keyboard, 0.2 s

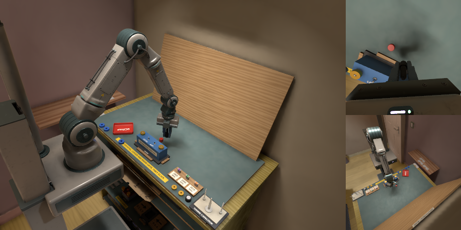R 21 789 980, 0 100 0, 98 0 -19, 18. Base. Camera 1700, 4 56 83, 100 -7 0

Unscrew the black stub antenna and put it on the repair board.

> d3 f42 w3 e15 x18
